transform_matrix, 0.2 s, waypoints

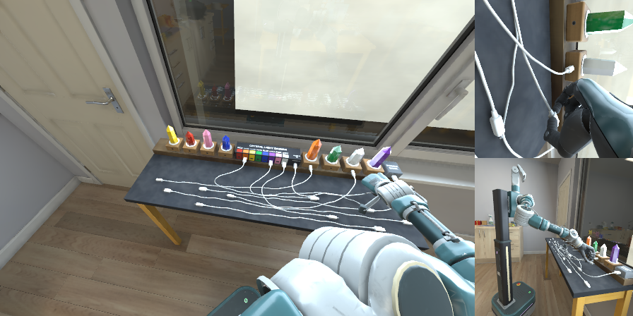R 89 -748 55, -34 -59 -73, 92 -36 -14, 1, tips 19 35 106, 19 58 108, 7 45 63, -10 42 56, -22 42 51. Base. Head -35 48. Camera 113 -51 694, 55 -38 -74, -57 -82 0
matrix: 0.181 0.923 -0.339 0.089 0.721 -0.359 -0.593 -0.748 -0.669 -0.136 -0.730 0.055; gripper: 0.001; thumb: 0.019 0.035 0.106; index: 0.019 0.058 0.108; middle: 0.007 0.045 0.063; ring: -0.010 0.042 0.056; little: -0.022 0.042 0.051
base: 0.000 0.000 0.000
head: -0.608 0.838

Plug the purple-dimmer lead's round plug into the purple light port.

matrix: 0.030 0.959 -0.281 0.089 0.735 -0.211 -0.644 -0.751 -0.677 -0.187 -0.712 0.069; gripper: 0.000; thumb: 0.021 0.058 0.091; index: 0.023 0.037 0.092; middle: 0.007 0.044 0.063
